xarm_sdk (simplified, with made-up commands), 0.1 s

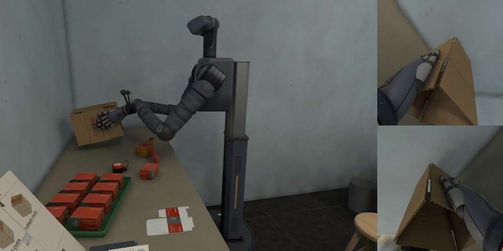R 634 -154 1003, 27 96 -9, 91 -29 -30, 30, tips 57 104 74, 27 144 96, 4 154 100, -18 146 95, -40 124 83. L 636 -124 1012, 62 -77 -18, -64 -62 46, 29, tips 55 -104 74, 27 -143 98, 4 -154 101, -18 -146 96, -40 -125 83. Base. Camera 254 1364 1320, -7 -97 -25, -100 7 1
right.set_servo_cartesian([633.7, -153.6, 1002.6, -106.3, -71.5, -0.4])
right.set_gripper_position(270)
right.move_thumb(56.8, 103.7, 74.1)
right.move_index(26.6, 144.0, 95.8)
right.move_middle(4.2, 154.3, 100.3)
right.move_ring(-18.1, 146.3, 95.3)
right.move_little(-40.4, 124.0, 83.4)
left.set_servo_cartesian([636.4, -124.3, 1011.8, 111.5, -60.4, 20.0])
left.set_gripper_position(260)
left.move_thumb(55.3, -104.2, 74.3)
left.move_index(26.6, -143.2, 97.7)
left.move_middle(4.2, -153.9, 101.3)
left.move_ring(-18.0, -146.2, 95.7)
left.move_little(-40.2, -125.0, 82.7)
base.move(0.0, 0.0, 0.0)

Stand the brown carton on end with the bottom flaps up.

right.set_servo_cartesian([624.5, -141.1, 1038.5, -108.5, -61.5, -0.9])
right.set_gripper_position(251)
right.move_thumb(56.2, 104.0, 74.1)
right.move_index(26.2, 143.1, 96.3)
right.move_middle(4.3, 151.3, 104.1)
right.move_ring(-17.8, 143.2, 98.7)
right.move_little(-39.3, 121.0, 87.1)
left.set_servo_cartesian([631.7, -122.3, 1047.2, 113.0, -50.6, 14.2])
left.set_gripper_position(266)
left.move_thumb(56.6, -103.1, 74.3)
left.move_index(26.6, -144.0, 93.8)
left.move_middle(4.3, -153.1, 102.3)
left.move_ring(-17.4, -143.8, 98.3)
left.move_little(-40.2, -121.1, 87.1)
